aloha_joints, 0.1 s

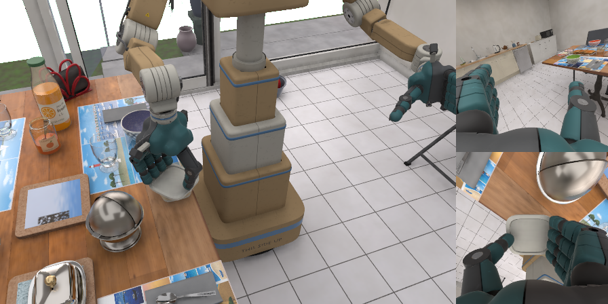R joints 17 30 87 -150 103 -35, 484 -412 904, 0 -1 -100, -78 -62 1, 72, tips 0 -53 180, 43 45 183, 14 45 183, -14 45 183, -43 45 183. L joints 4 25 83 112 -37 -13, 620 265 1025, 82 -57 -8, -57 -78 -24, 156, tips 0 97 180, 43 -93 183, 14 -93 183, -14 -93 183, -43 -93 183. Torso joints 665. Camera 1179 -508 1576, -71 26 -66, 34 94 0
[0.062, 0.442, 1.454, 1.957, -0.639, -0.232, 1.00, 0.000, 0.097, 0.180, 0.043, -0.093, 0.183, 0.014, -0.093, 0.183, -0.014, -0.093, 0.183, -0.043, -0.093, 0.183, 0.291, 0.526, 1.511, -2.618, 1.793, -0.619, 0.46, 0.000, -0.053, 0.180, 0.043, 0.045, 0.183, 0.014, 0.045, 0.183, -0.014, 0.045, 0.183, -0.043, 0.045, 0.183, 0.665]

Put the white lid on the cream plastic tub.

[0.063, 0.442, 1.454, 1.956, -0.639, -0.232, 1.00, 0.000, 0.097, 0.180, 0.043, -0.093, 0.183, 0.014, -0.093, 0.183, -0.014, -0.093, 0.183, -0.043, -0.093, 0.183, 0.264, 0.532, 1.547, -2.602, 1.806, -0.769, 0.37, 0.000, -0.036, 0.178, 0.043, 0.040, 0.183, 0.014, 0.040, 0.182, -0.014, 0.040, 0.183, -0.043, 0.040, 0.182, 0.665]
